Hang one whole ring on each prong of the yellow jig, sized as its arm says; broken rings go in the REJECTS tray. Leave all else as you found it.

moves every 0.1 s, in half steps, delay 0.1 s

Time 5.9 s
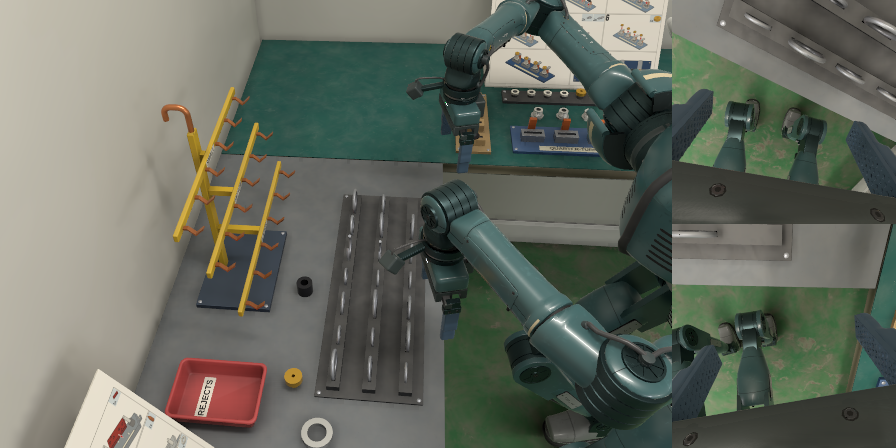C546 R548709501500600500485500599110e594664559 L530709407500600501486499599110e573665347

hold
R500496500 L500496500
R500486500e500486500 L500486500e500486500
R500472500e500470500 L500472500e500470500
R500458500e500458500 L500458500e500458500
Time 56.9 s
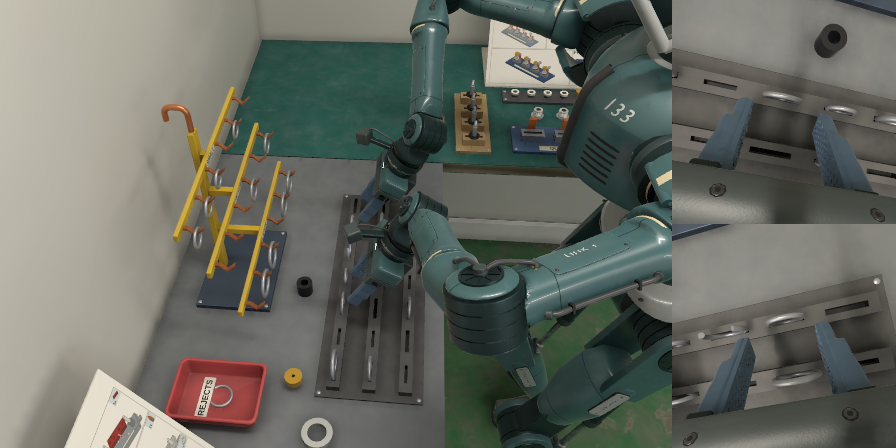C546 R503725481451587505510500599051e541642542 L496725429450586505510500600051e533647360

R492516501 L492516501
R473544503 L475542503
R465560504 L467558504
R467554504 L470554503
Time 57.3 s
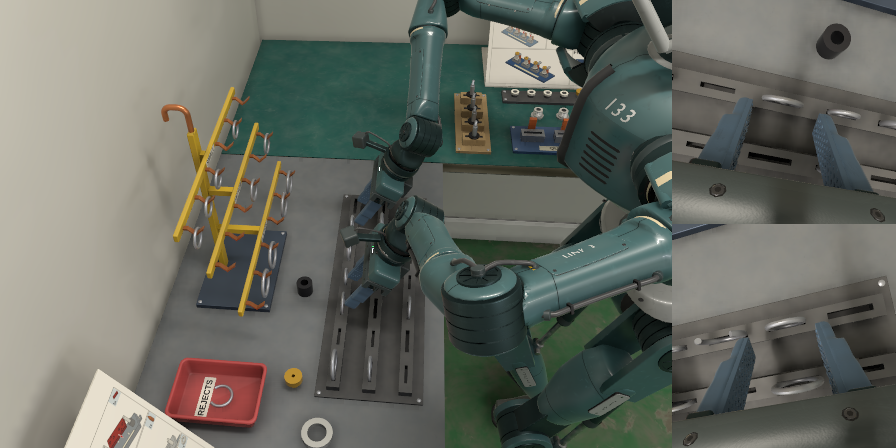C546 R500729481451587505510500599051e541644542 L494729429450586505509500600051e533649361

R479536504 L480536502
R490522501 L488520501
R494510499
L498502500
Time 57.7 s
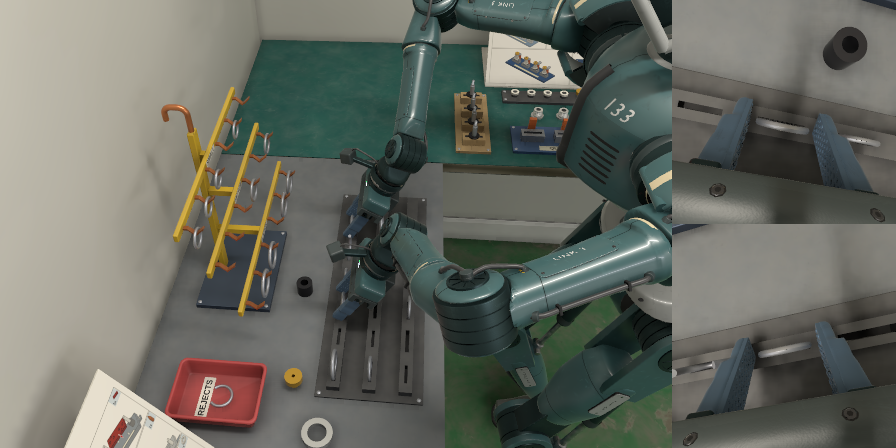C546 R495738482451587505510500599051e539649539 L489738430450587505510500600051e532654364

R498500500500500500485 L500502500500500500485
R500500500
hold
hold
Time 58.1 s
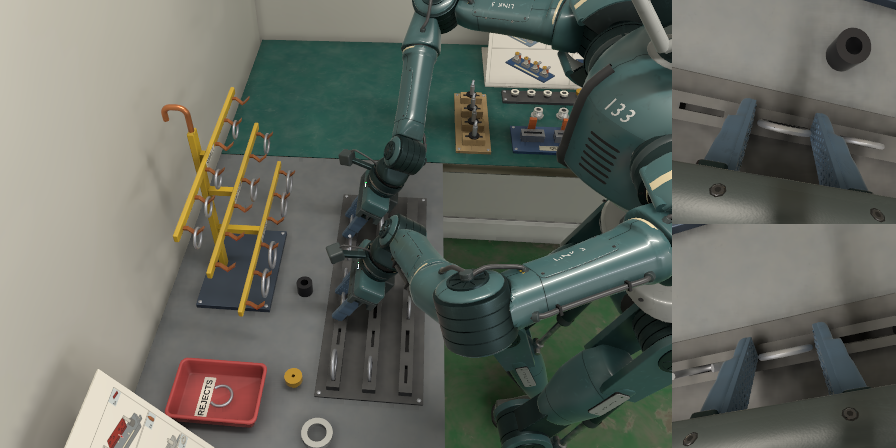C546 R495738482451587505510500599042e539650539 L489738430450587504510500600042e532654364

R500498500 L498498502
R500486500500500500494 L498486502502500500494
R500468500 L498468502
R498444500 L498444500500500500500
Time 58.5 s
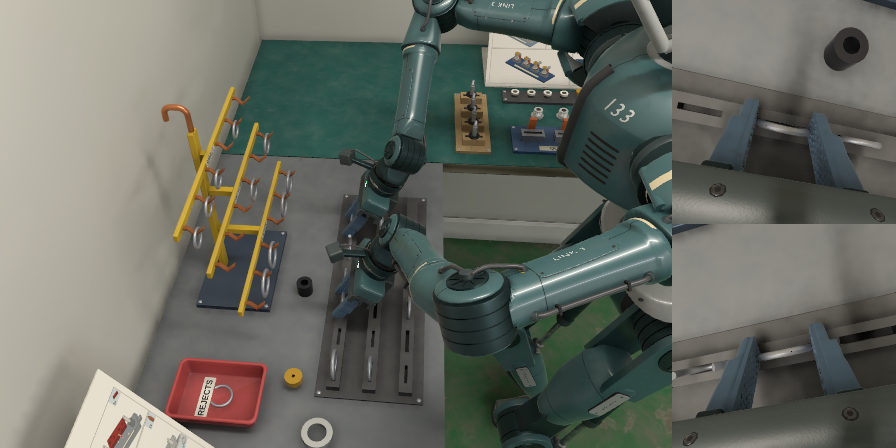C546 R495736482451587505510500600041e540648540 L489736430450587505510500600041e532652363

R494424501 L494426499
R480410502e509440509 L478412500
R462406502 L462408500
R442414499 L442414499
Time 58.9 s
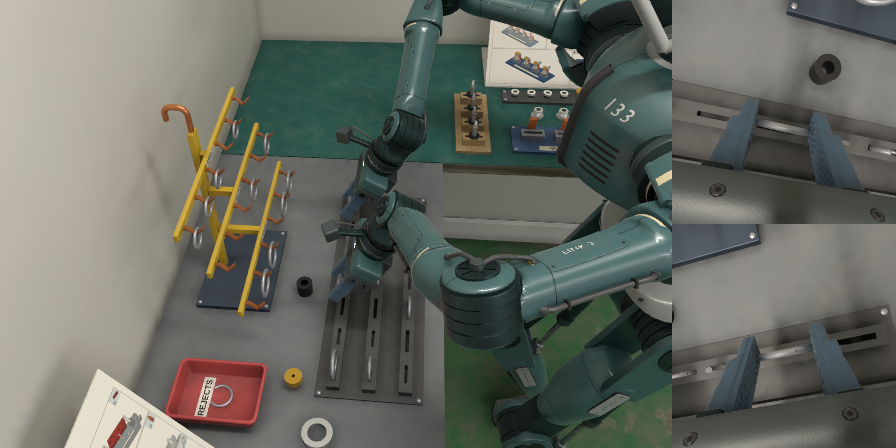C546 R492720482451587505510500599041e541637542 L486720430450587505510500600041e533642361

R428422500 L428422500
R422428499 L421426503
R419428501 L419428501498500500500
R424430499 L423430501
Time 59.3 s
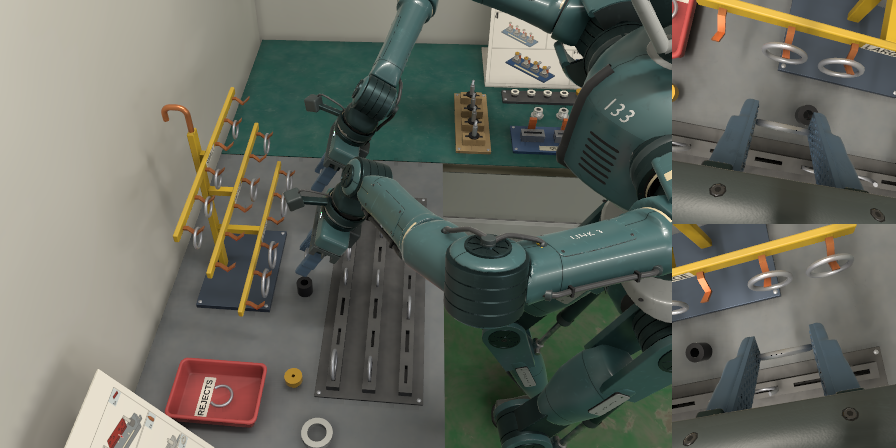C546 R479706482451587505510500599041e541632539 L473705430451587505510499600041e533637363

R429436502 L427434502
R442448499500498502500 L439446501
R456460501 L456460501
R476478501 L476480501
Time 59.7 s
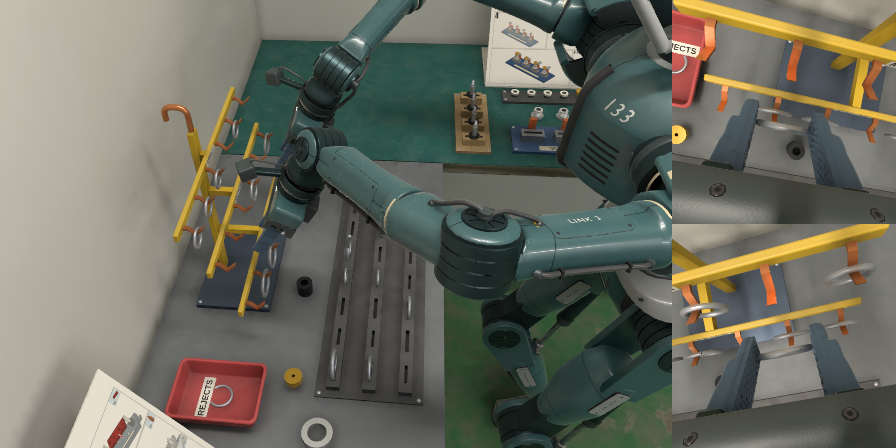C546 R463691482451587505510500600041e539628533 L457691430451587505510500600041e531633371

L492492501
hold
hold
R480512502 L482514500
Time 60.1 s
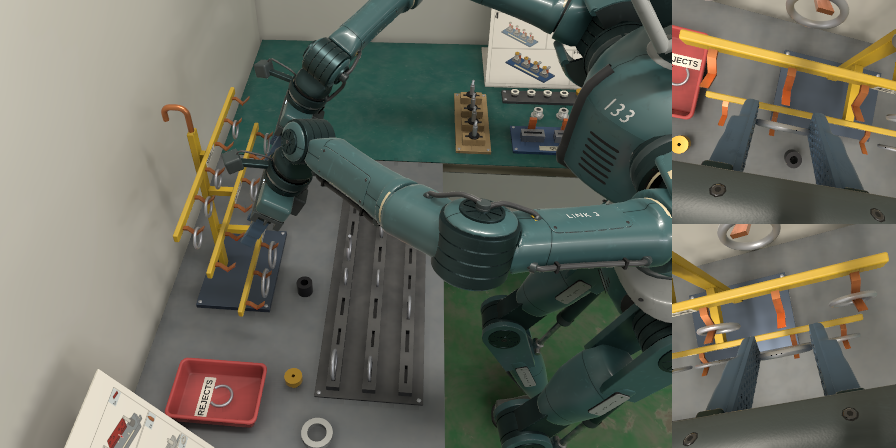C546 R461689482450587505510500600041e539628533 L455689430451587505510500600041e531633372

R459526503 L466526502
R457540503 L461538506
R470542503 L469540505
R484530502 L484530502
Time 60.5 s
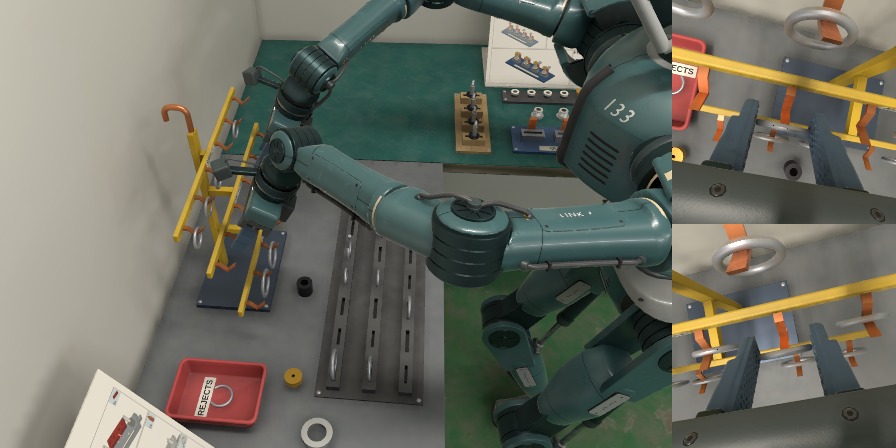C546 R454694483451587505510500600041e537632529 L449693431451587505510500600041e529637376

R494518501500500500510 L494518501500500500510
R498508502500500500507 L498506500500500500507
hold
R500500500
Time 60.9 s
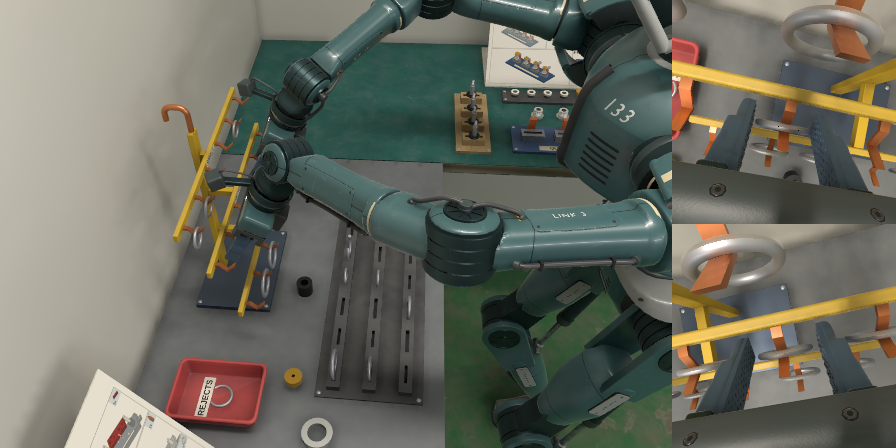C546 R452699483450587505510500600048e535635527 L447698431451587505510500600048e528640378

R504498500 L504500500
R516494498 L518494498
R532488498 L539488496
R553482494e515468528 L563480493e516466451
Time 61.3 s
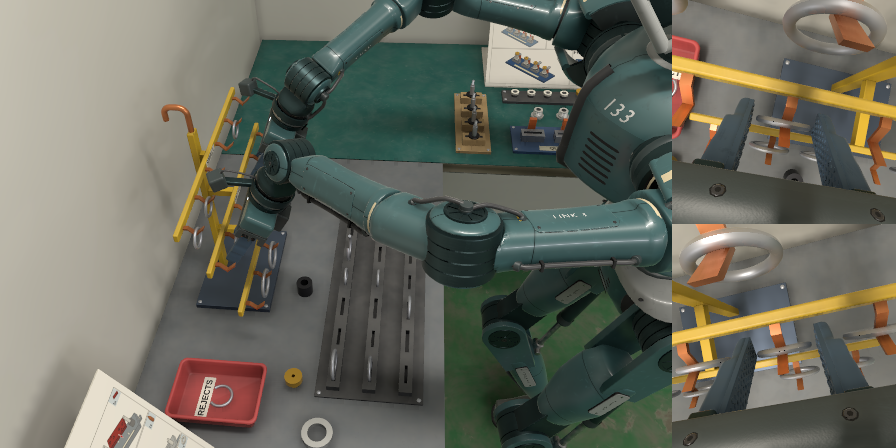C546 R454698483450587505510500600048e536635528 L448698431451587505510500600048e529639377

R569482494500500500512 L584482491500500500503e518464444
R579496493 L596502491e521474442
R583516495 L598526491
R579536497 L595542493
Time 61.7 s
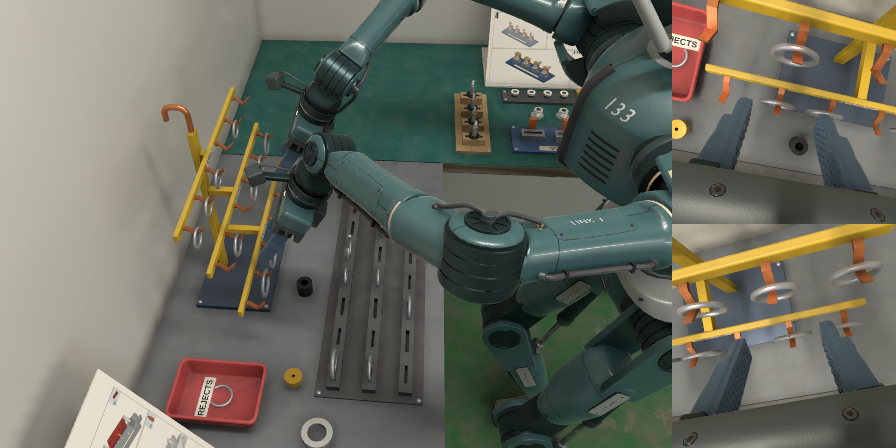C546 R467696482450587504509500600060e540629535 L465695429450587505510500600051e532633366

R575546496 L595548493
R575550496 L597548493
R575550496502502500500 L597548495
R575548496 L595548495502500500500
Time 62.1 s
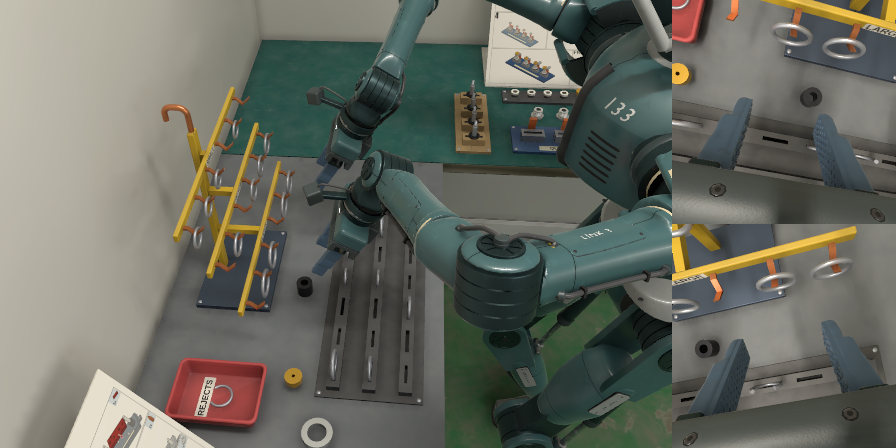C546 R486706481450587504510500600060e542630541 L487705428450587505510500600051e535635357

R575550498 L593550494
R575550498 L593548494e501524492
R575550496 L595548495e498526502
R573548496 L591546494e496532504
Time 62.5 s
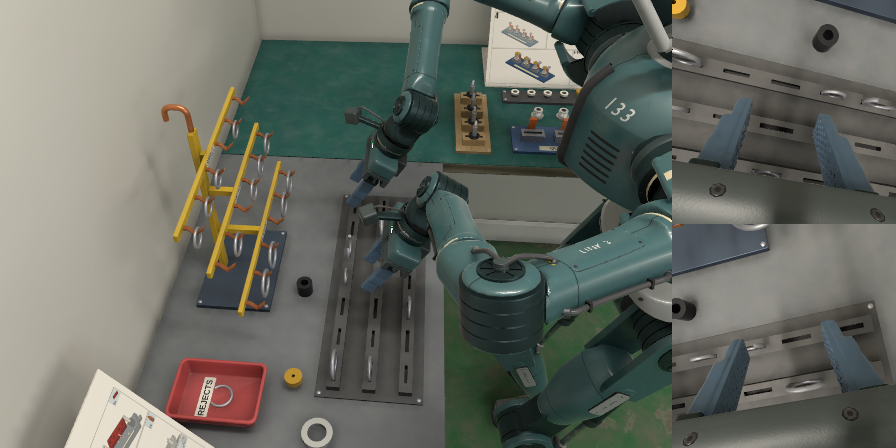C546 R500715480450586505510500599060e542634543 L505715427450586505510500600051e536639355

R567544497 L585542496e493534509
R555536496 L569534498
R543528497 L553528498
R522516498 L528514499
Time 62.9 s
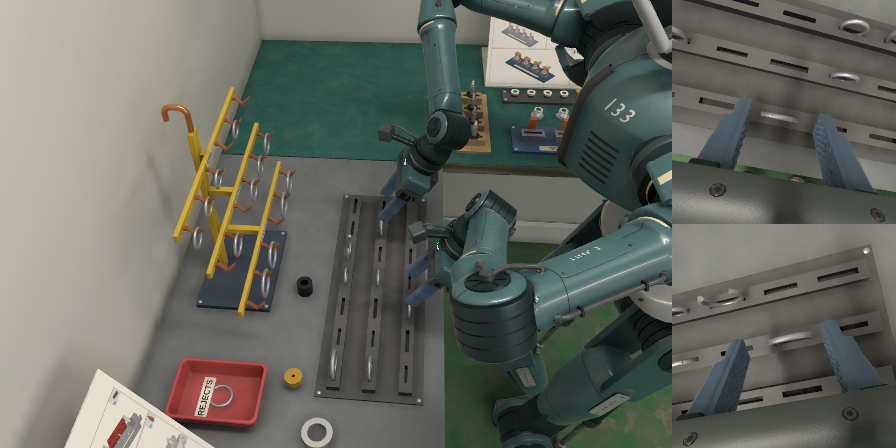C546 R514724480450587505510500599060e541640542 L522723426450586505510500600051e535646357

hold
R500500500
hold
R498504500 L496504500
R486526502 L484530502
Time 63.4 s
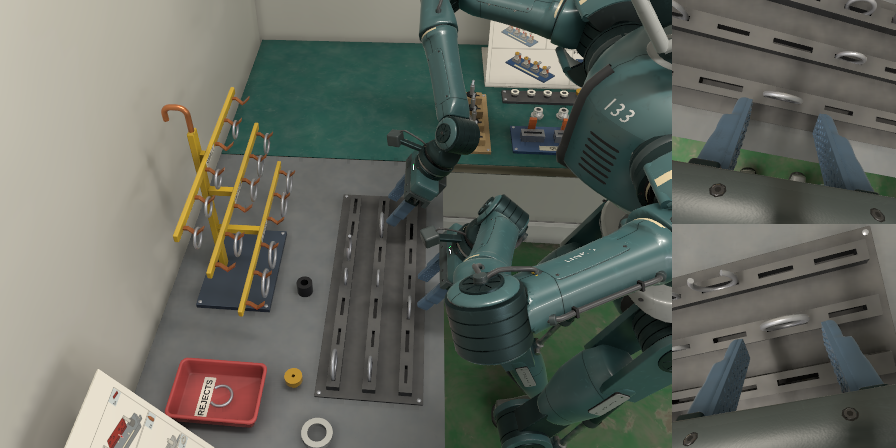C546 R517726479450587505510500599060e541642542 L526725426450587505510500600051e534648358

R472548503 L470554503
R469552505 L467558504
R475540503 L473546503
R486524500 L484528502
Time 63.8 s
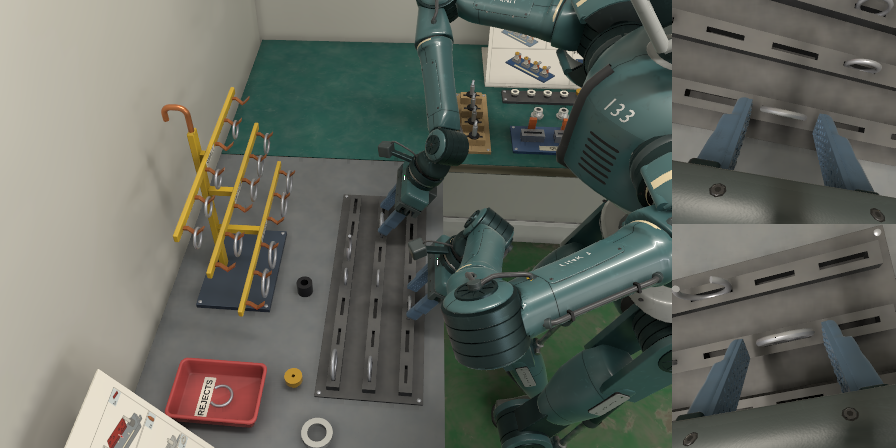C546 R511734480451587505510500599060e540648540 L520735427450587505510500600051e534654359

R494512499 L492514501
R498504500 L496506502
hold
hold
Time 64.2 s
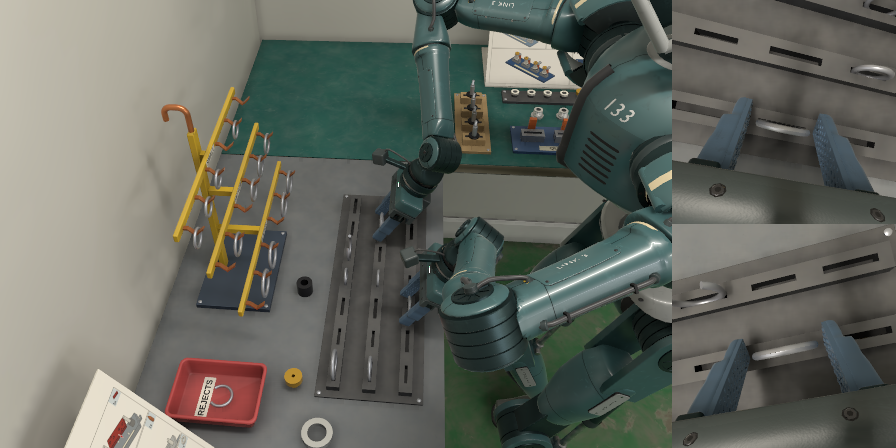C546 R510737480450587505510500599060e540649540 L519738427450587504510500600051e534655360

R498500500500500500485 L500502500502502500484
hold
R500500500
hold
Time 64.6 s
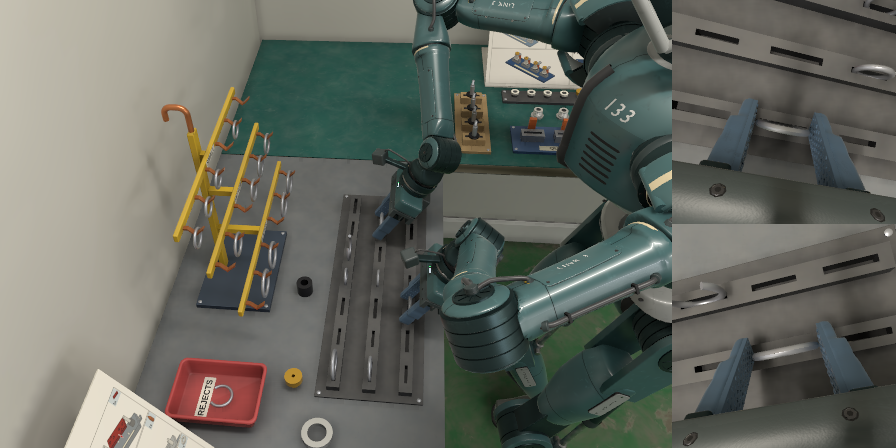C546 R510737480450587505510500600051e540649540 L519738427450586505510500599042e534655359

L498500502
R500490500500500500494e498486498 L498486502
R500478500 L498468500
R500460500 L496442498
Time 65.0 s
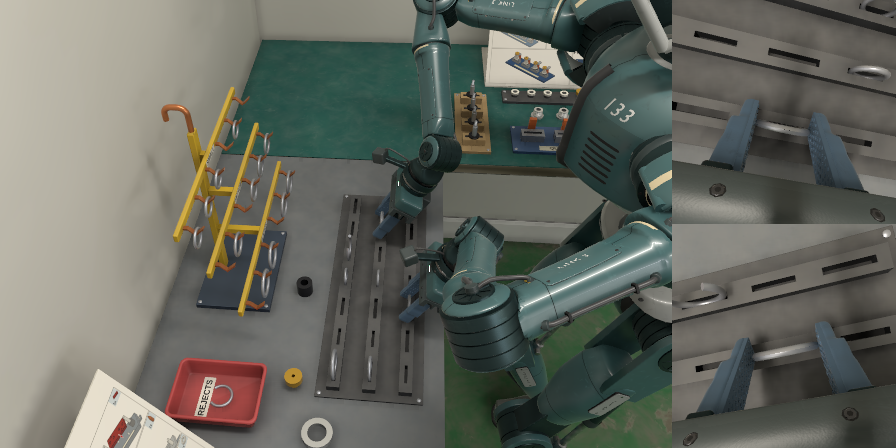C546 R510735480450587505510500600051e540646540 L518735427450587506510499599041e534653359

R498448500 L490424497
R488436497 L466414494498500500500
R479434494 L443418488
R461444486 L421430485
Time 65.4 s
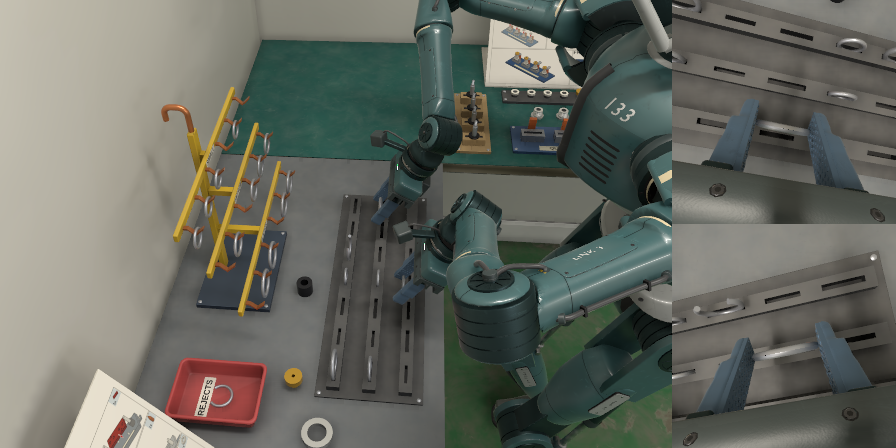C546 R508722479450587505510500600051e541639541 L512718426450587505510500599041e536641354

R446460480 L406444481
R434476474 L398452480
R430486474 L398454480
R430490474 L400454481
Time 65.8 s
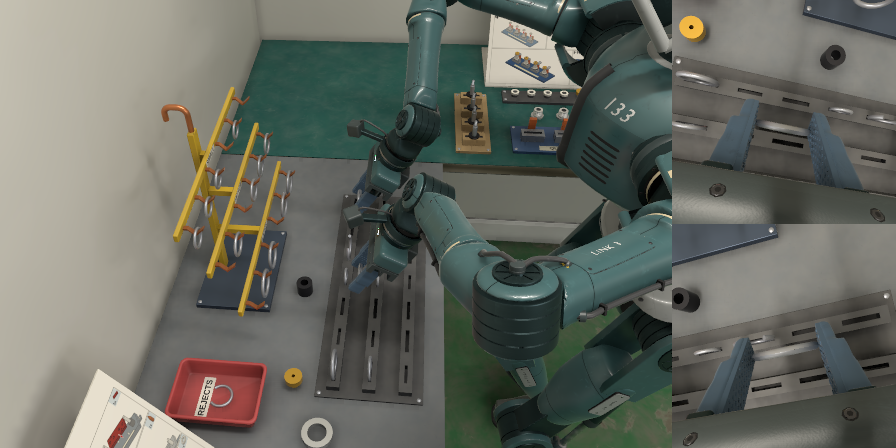C546 R497717475450587505510500599051e540635538 L494708422451587506510499599041e538636351

R430492474 L400452481
R430492474 L399454483
R432492474498500500500 L399454483498500500500
R434492474 L403456483e486488531
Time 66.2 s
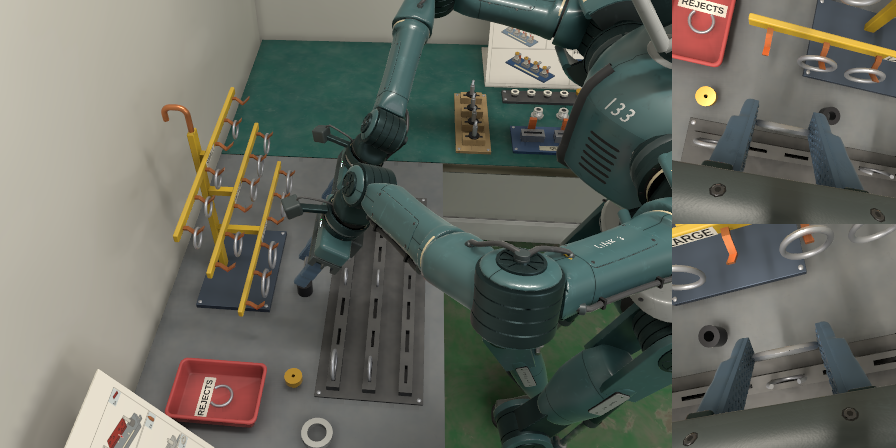C546 R482715470450587506510499599051e536636530 L473698418451587506510499599041e538632353

R438492477 L409458484
R448494480 L425464486
R461496486500498500500 L445474488
R481496492 L470486495
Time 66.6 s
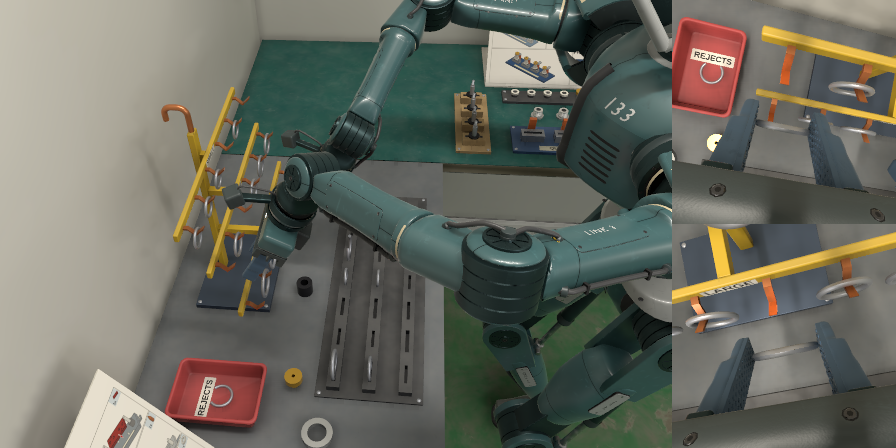C546 R469713465451587505510500600051e533639521 L454690414451587506511500599041e535631360

hold
hold
R500500502
hold
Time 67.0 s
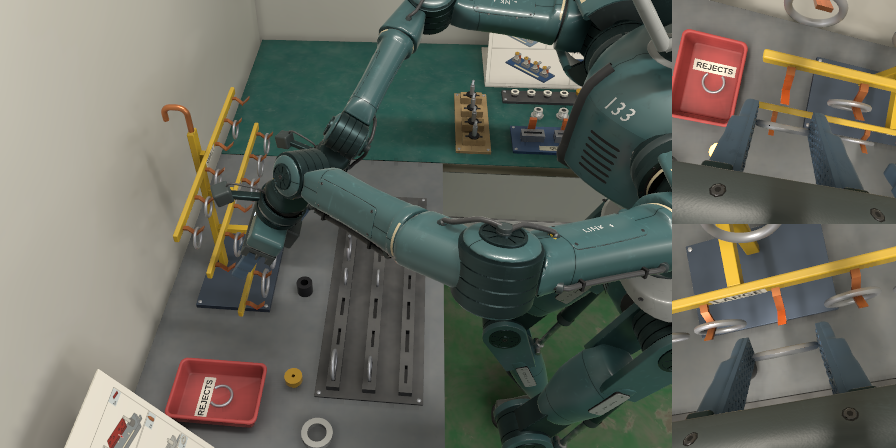C546 R468713465450587505509500600051e533639521 L453689414451587505511500599041e534631361

hold
R477510503 L480510500
R459524505 L462524502
R457540505 L459538503
R470546503 L469540505
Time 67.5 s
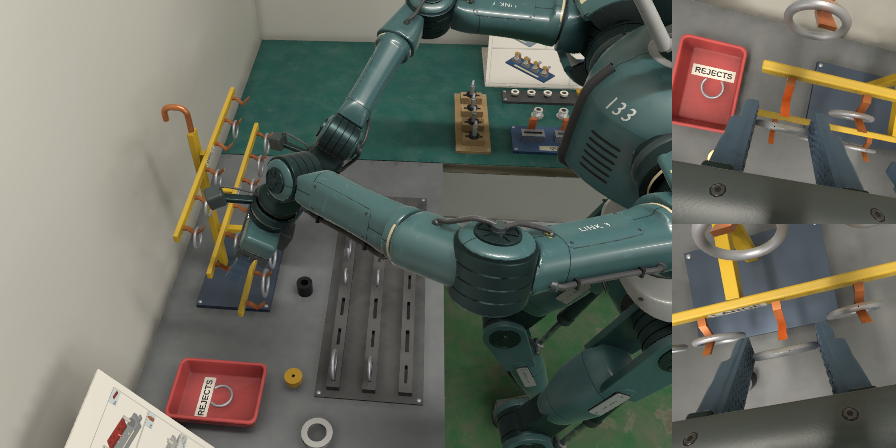C546 R464715466451587505510500600051e533642519 L450691414451587505511500599041e533634364

R484534502 L484530502
R494520499500500502510 L494518501500500500510
R498510500500502500505 L498508500500500500507
hold
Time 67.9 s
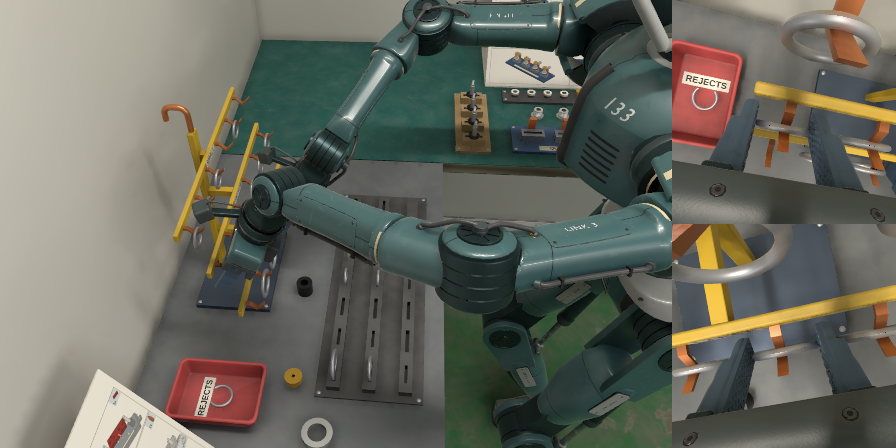C546 R459723466450587505509500600053e532647516 L445698415451587505510500599041e531638368

R500500500500500500500
R504498500 L504498500
R518494500 L518492498
R534488498 L537486494
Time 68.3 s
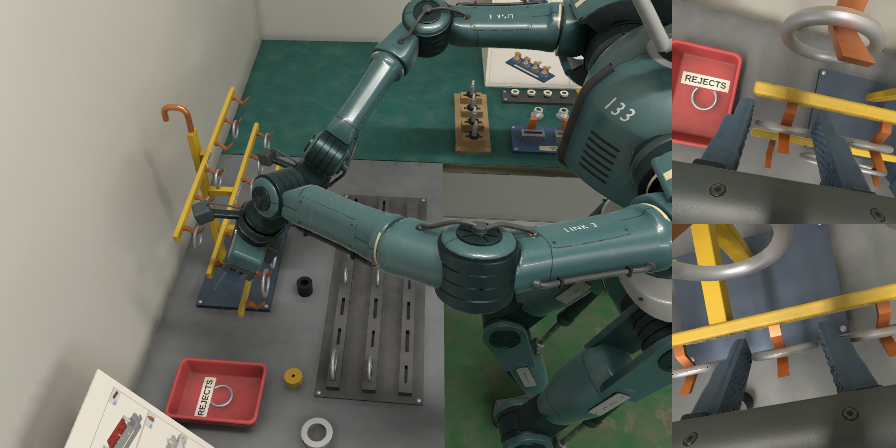C546 R460723466450587505510500600056e532647515 L445698415451587505511500599048e531638368

R557480492e505464523 L562482489
R576478488500500500486e507464527 L580486487500500502512
R587486480e504472515 L585512477
R588498470 L580542469
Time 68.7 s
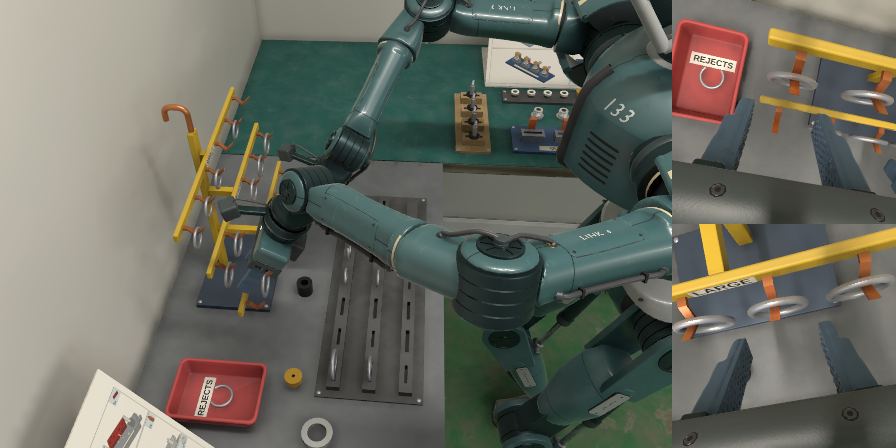C546 R473719464450587505510500600049e533640521 L459695413450586505511500599055e537633354

R589510464 L573562464e528514447
R589514462 L571568464e527516453
R589516462 L568568465
R587516462 L569570463
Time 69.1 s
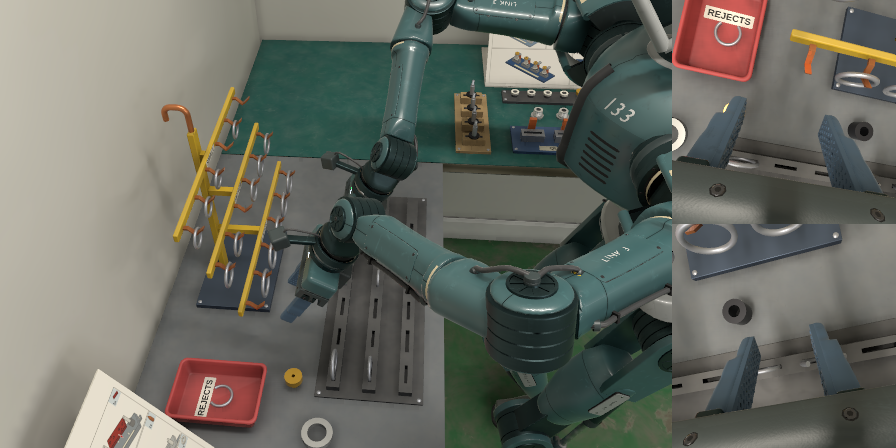C546 R492721457450587505510500600042e533639518 L475708405450586505510500599060e543637344

R583516461 L566568465
R579514463 L562562467
R566512471 L551550474502498500500
R549508479 L538538480
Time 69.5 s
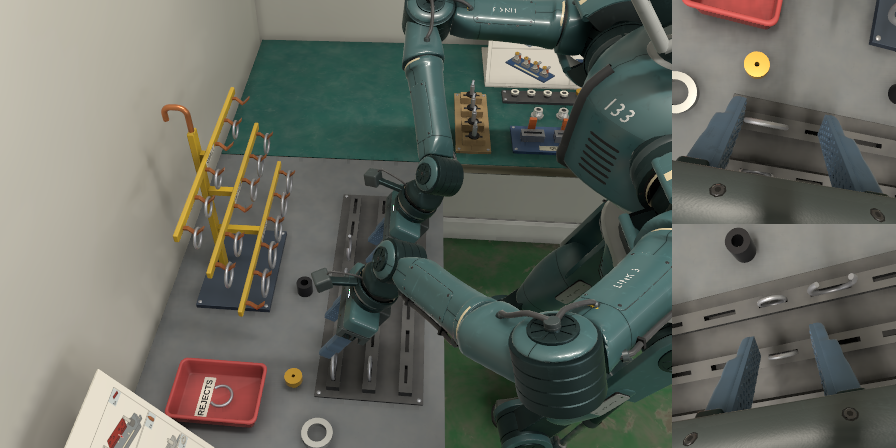C546 R509724449450587505510500600042e532642511 L488721398450586505510500599060e549643336

R525506489 L519520490
R508502497500502500500 L506508497
hold
R500500500
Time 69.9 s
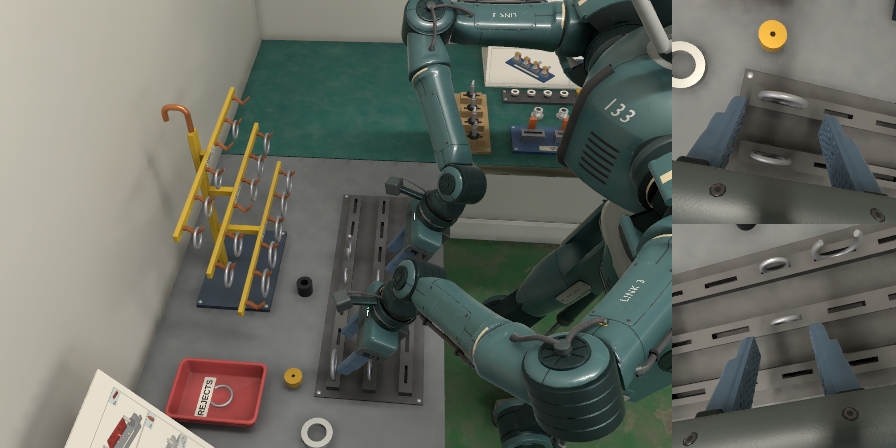C546 R514725447450587505510500599042e531642509 L492725396450586505509500600060e551645334

R496506500 L498504502
R482530502 L484524502498502498500
R467556504 L471546505
R465562504 L469552505
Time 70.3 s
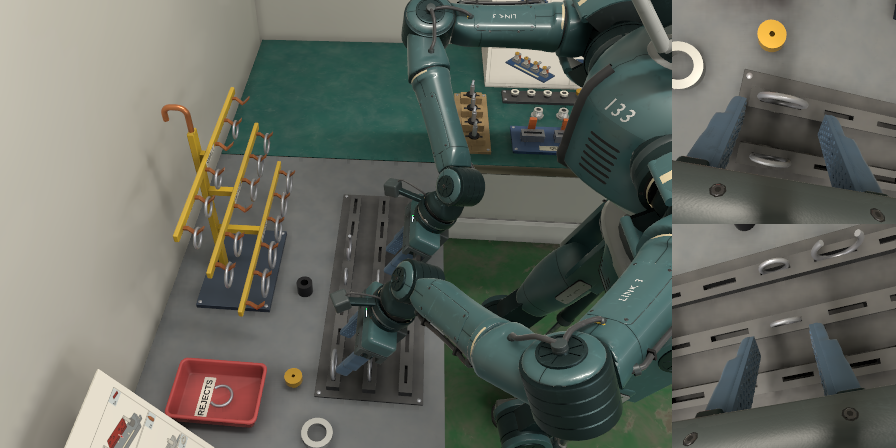C546 R511729447450587505511500599042e531646509 L490729397451587505510500599060e548647337

R472550503 L477542503
R482530500 L486524500
R492516501 L494512501
R496506500 L498504502
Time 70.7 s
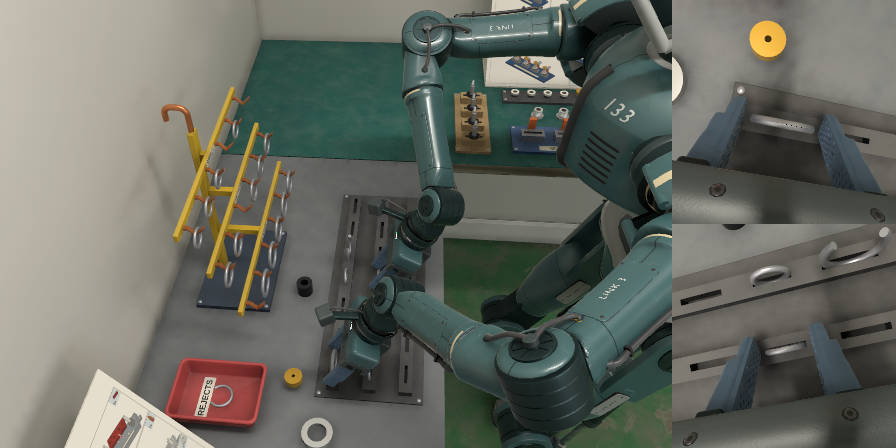C546 R506738448450587505511500599042e531651508 L485736397451587505510500599060e546650340

hold
hold
R500502500500500500485 L498500500500500500485
hold
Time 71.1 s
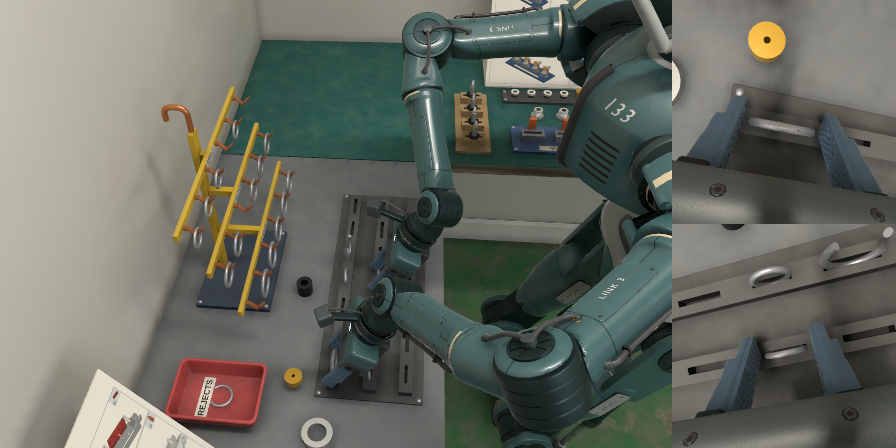C546 R506738448450587505511500599042e531651508 L485737397451587505510500599060e545650340

L500500500
hold
R498498498
R498486498 L500494498500500500494
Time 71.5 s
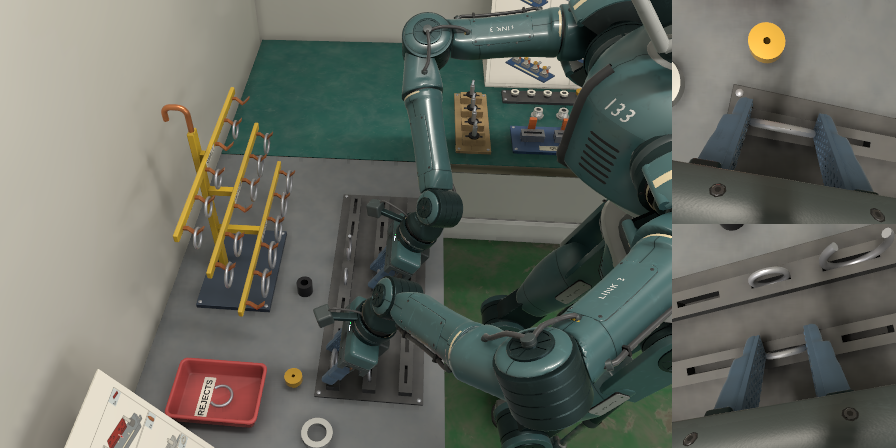C546 R506738448450587506511500599033e531651508 L485736397451587505510500599051e545650340

R498470500 L500486498e500488500
R500446502 L500474500e500478498
R496426504 L500466502
R481412508 L500458502
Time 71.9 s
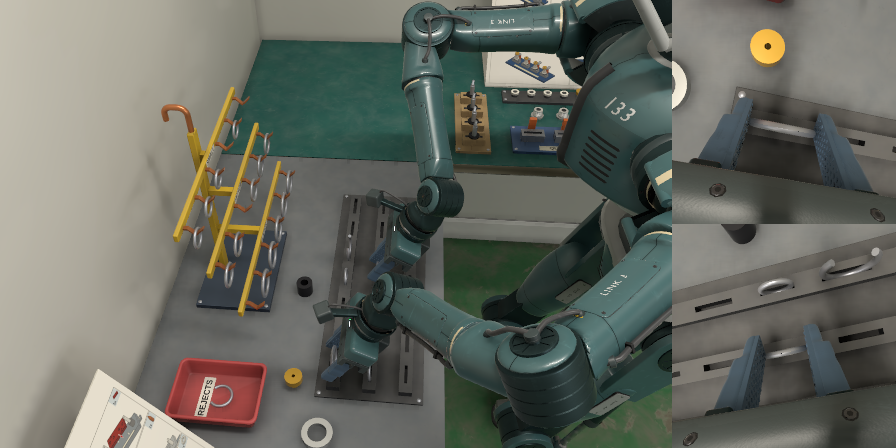C546 R505728448450587505511500599033e531644510 L485732397451587505510500599051e546647339

R464406512500498500500 L496452502
R446414518 L491452505
R433424523 L485456508
R425430524 L478460514
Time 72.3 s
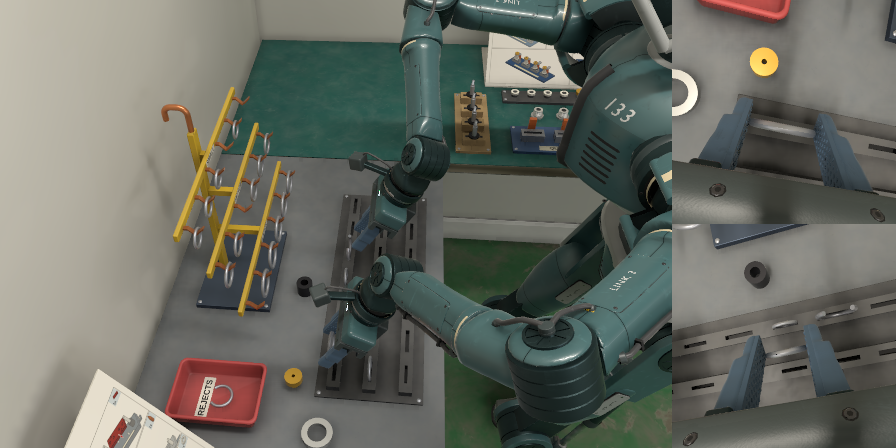C546 R497712451450587505510500599033e533636515 L484723398451587505510500599051e547643338

R425430526 L472466517
R425430526 L467474522
R425430526 L465480526
R423430525 L463486528
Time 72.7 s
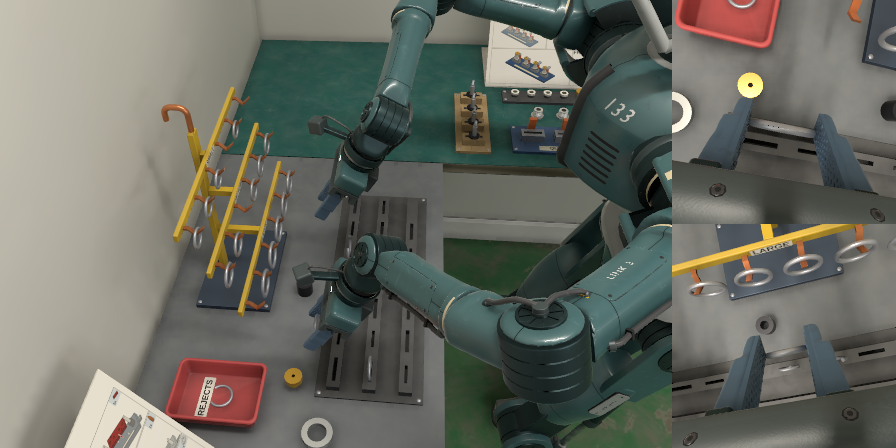C546 R479695456450587505510500599033e535628520 L477716403451587505510500599051e543639343

R424432528500500500500 L461490528
R425432526 L461492528
R425432526 L461492526
R427434524500498500500 L463490526
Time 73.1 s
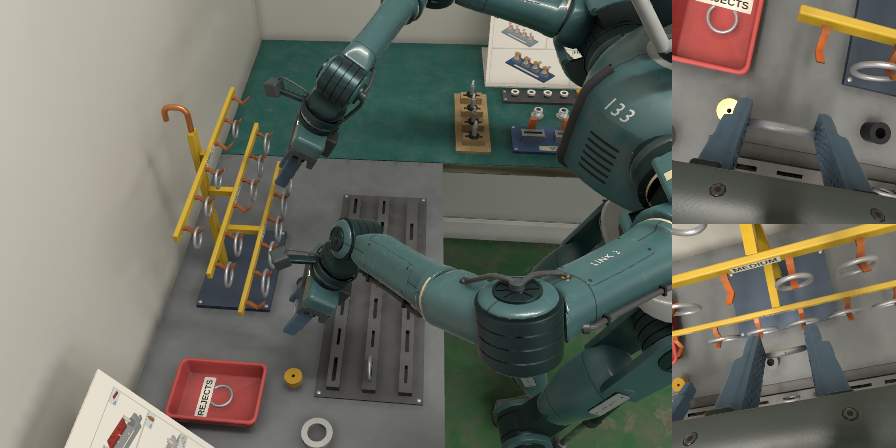C546 R463680462451587505510500599033e535626518 L469714408451587505510500599051e538640351

R433438523 L465492524
R445450520 L471494521
R460464514 L480496516
R477480505 L489496509
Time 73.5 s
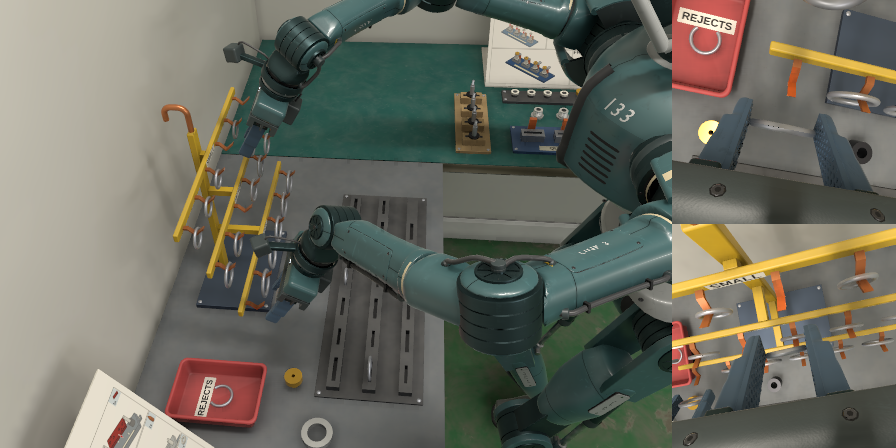C546 R452670466451587505509500600033e535625514 L463713412451587505511500599051e536640355

R492492501
hold
hold
R479510504 L480510500
R461520508 L462522500
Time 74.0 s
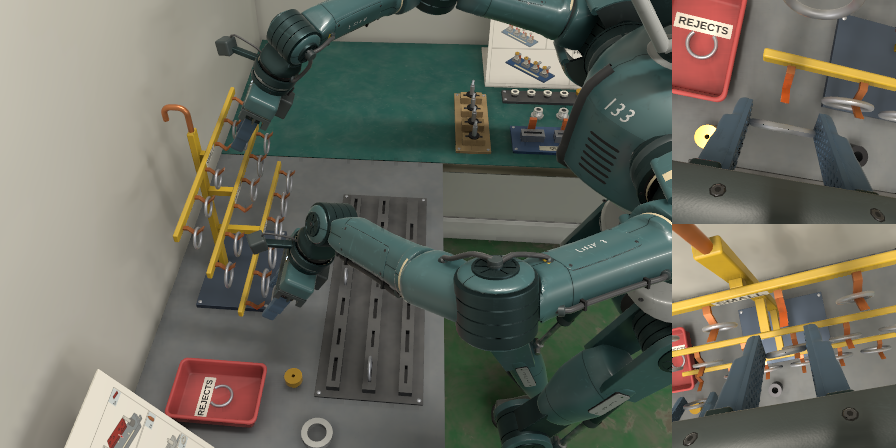C546 R450668466450587505509500600033e535625512 L462713413451587505511500599051e535640357

R457534507 L460538501
R467536504 L470544503
R484528502 L484536502
R494516501500500500510 L492522501500500500510
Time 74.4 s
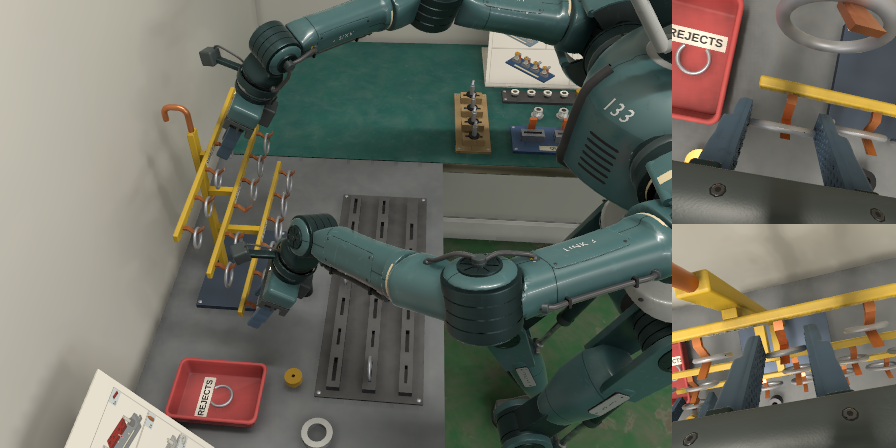C546 R442674468451587505509500600033e533630505 L455719413451587505510500599051e532645362

R498506500500500500507 L498510500500500500505
R500502500
hold
R504498500 L504500500
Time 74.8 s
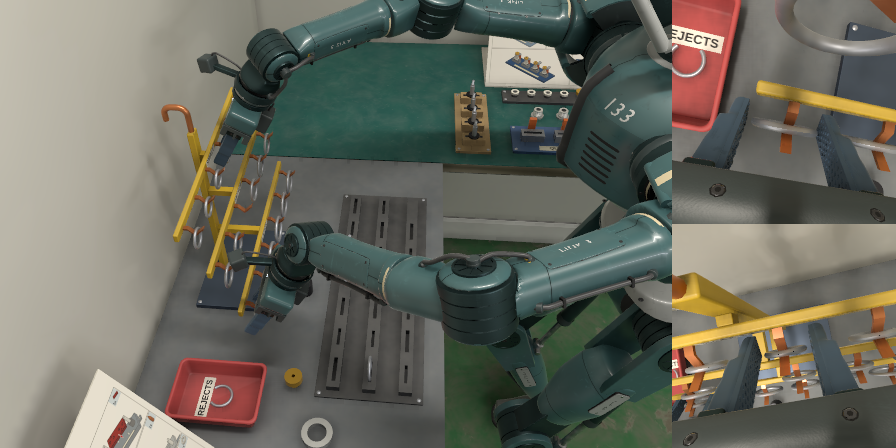C546 R442676468450587505509500600040e533632504 L454722413451587505510500599056e532647363

R518492498 L512496499
R537486496 L527490497
R561480493 L543484495e511472473
R580486489500500500503 L555482492500500500495e516472464
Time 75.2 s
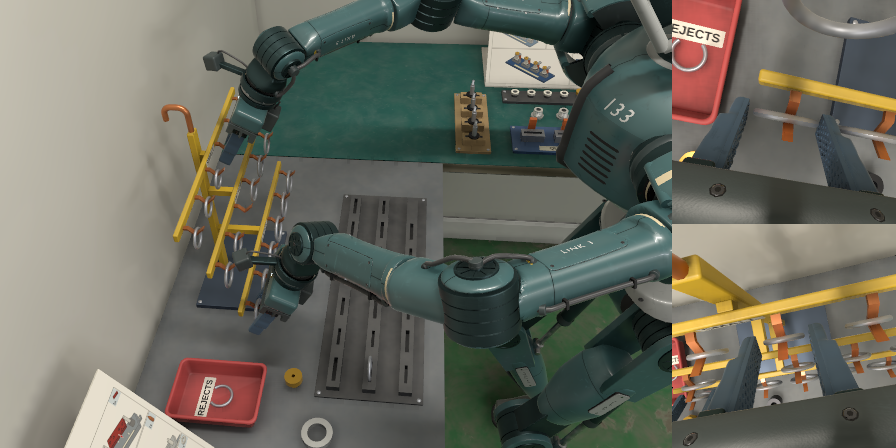C546 R445675467450587505509500600040e533629509 L457722413451587505510500599056e533646361

R582516483 L562484489e518476462
R575550478 L566490485e523482456
R567572475 L567498479
R563576473 L565506475
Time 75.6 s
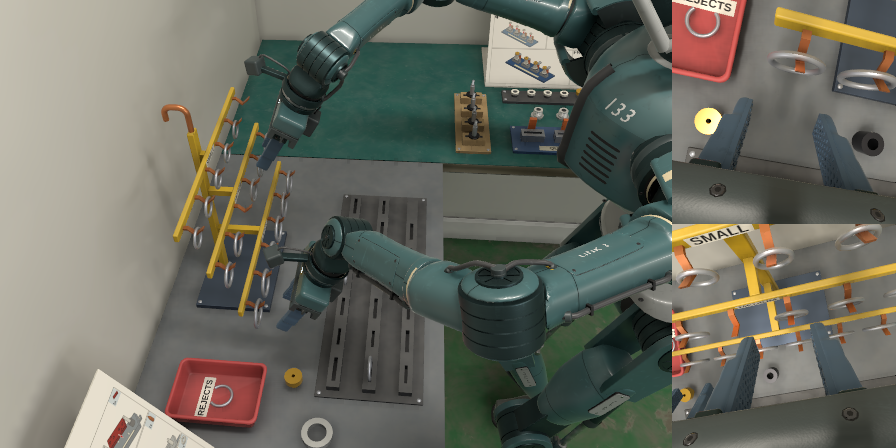C546 R463680463450586505509500600043e536626520 L471718411450587505510500599051e538640351

R563580473e496514500 L565512473
R563580473500502500500 L564512471500498500500
R563578473 L564512471
R563578473 L564514471
